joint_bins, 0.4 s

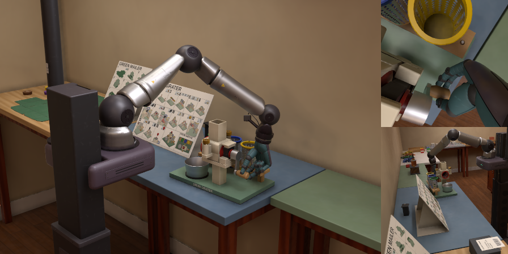R joints -2 69 -45 75 48 67 -44, 500 -176 974, -72 15 -68, 68 -2 -73, 19, tips 13 28 124, 29 60 125, 10 63 125, -11 43 56, -22 42 51. Torso joints 848. Base. Camera -859 -1315 1759, 65 69 -32, 73 -69 0

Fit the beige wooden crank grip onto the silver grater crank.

125 130 122 130 131 126 135 10 129 128 128 128 128 128 128 128 128 128 128 128 128 128 128 128 128 128 128
